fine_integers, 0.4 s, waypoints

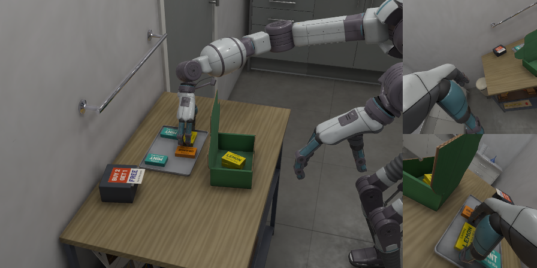R 896 -72 36, -1 0 -100, 25 97 0, 83, tips 21 6 153, 30 109 155, 6 110 154. L 556 612 426, 0 0 -100, -100 0 0, 119, tips 21 14 152, 30 -130 154, 6 -130 154. Base. Camera 862 1434 1128, -1 -81 -59, -100 3 -2
89557,-7168,3629,-3940,-31117,40,8312,2143,597,15344,3032,10925,15501,566,10973,15435,55650,61161,42621,22195,-22194,5,11900,2139,1351,15194,2993,-12962,15359,577,-13014,15447,0,0,0

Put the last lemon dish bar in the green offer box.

89497,-7466,3190,-3943,-31120,20,8325,2148,603,15344,3029,10945,15500,569,11000,15439,55649,61125,42631,22193,-22195,11,11900,2139,1351,15194,2993,-12962,15359,577,-13014,15447,-2,6,-1
